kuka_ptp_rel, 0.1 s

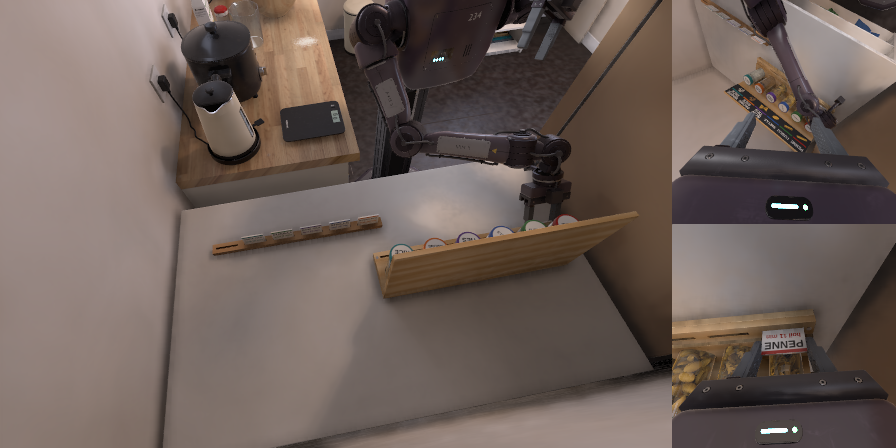R joints 44 -7 -54 72 -15 -86 74, 604 109 55, 57 -6 -82, 11 99 0, 61. L joints 151 58 -84 138 -67 34 -152, 333 68 412, 46 -45 -76, -9 83 -54, 80. Torso joints 753. Base. Camera 884 -531 862, -49 10 -87, 28 96 -4

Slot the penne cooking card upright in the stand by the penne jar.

R: GRIP(75.2)
